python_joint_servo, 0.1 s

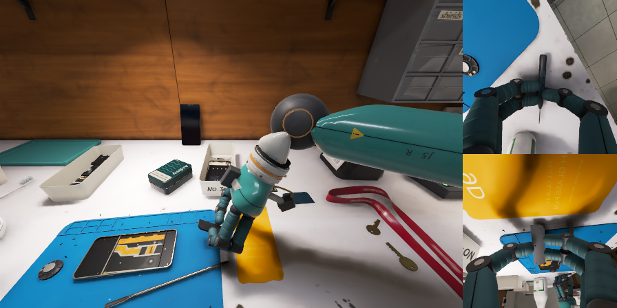R joints 55 33 -55 98 -112 68 60, 408 24 773, -3 49 -87, -100 -4 2, 12, tips 0 -17 129, 12 13 130, -12 13 131. L joints 55 91 -83 124 -113 52 -166, 298 374 756, 2 -1 -100, -76 65 -2, 2, tips 0 12 130, 12 -8 131, -12 -8 131. Torso joints 470. Base. Head -1 29. Camera 199 -1 1048, 88 -1 -48, -1 -100 0
right.servo_j([0.952, 0.575, -0.968, 1.704, -1.950, 1.180, 1.054])
right.gripper.move(0.012)
right.move_thumb(0.000, -0.017, 0.129)
right.move_index(0.012, 0.013, 0.130)
right.move_middle(-0.012, 0.013, 0.131)
left.servo_j([0.954, 1.591, -1.440, 2.166, -1.972, 0.914, -2.892])
left.gripper.move(0.002)
left.move_thumb(0.000, 0.012, 0.130)
left.move_index(0.012, -0.008, 0.131)
left.move_middle(-0.012, -0.008, 0.131)
torso.move(0.470)
base.move(0.000, 0.000, 0.000)
head.move(-0.010, 0.498)

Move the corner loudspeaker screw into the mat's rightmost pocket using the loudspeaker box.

right.servo_j([0.947, 0.576, -0.970, 1.711, -1.955, 1.178, 1.059])
right.gripper.move(0.000)
right.move_thumb(0.000, -0.015, 0.128)
right.move_index(0.012, 0.011, 0.129)
right.move_middle(-0.012, 0.011, 0.129)
left.gripper.move(0.000)
left.move_thumb(0.000, 0.007, 0.127)
left.move_index(0.012, -0.004, 0.128)
left.move_middle(-0.012, -0.003, 0.129)
head.move(-0.010, 0.495)
